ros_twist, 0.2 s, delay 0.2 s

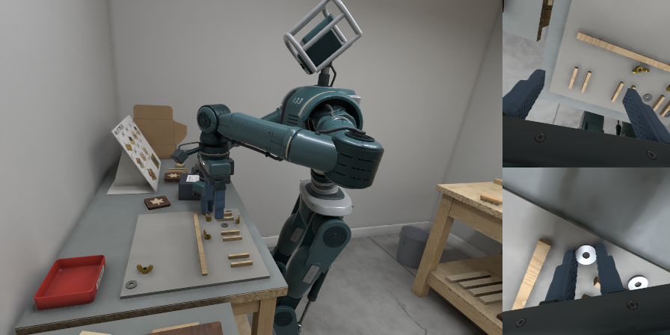R 408 94 22, 0 0 -100, -56 -83 0, 23. L 354 385 197, -2 0 -100, 36 -93 -1, 92. Base. Camera 289 981 498, -3 -95 -32, -100 1 7

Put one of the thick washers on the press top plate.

right_twist: {linear: {x: 0.000, y: 0.000, z: 0.059}, angular: {x: 0.02, y: 0.00, z: 0.00}}
right_gripper: {position: 0.015}
left_twist: {linear: {x: 0.000, y: 0.000, z: 0.000}, angular: {x: 0.00, y: 0.00, z: 0.00}}
left_gripper: {position: 0.092}
cmd_vel: {linear: {x: 0.000, y: 0.000}, angular: {z: 0.00}}
